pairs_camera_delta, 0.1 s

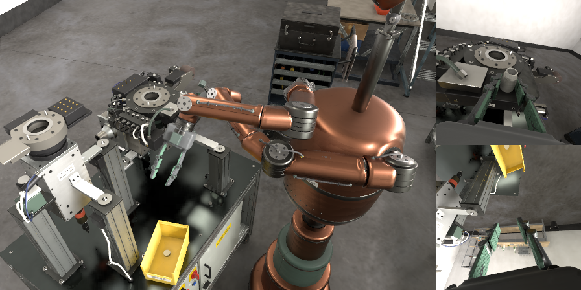R -192 107 1140, -41 90 14, 90 43 -9, 48. L -147 -211 1495, -73 -10 67, 61 -54 58, 36. Camera 1457, 1 -72 -69

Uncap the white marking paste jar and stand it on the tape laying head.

R: position x=+0 y=+0 z=+0 | L: position x=-1 y=+1 z=+1 rotation rx=+0.0 ry=+0.0 rz=-0.7 grip=+18
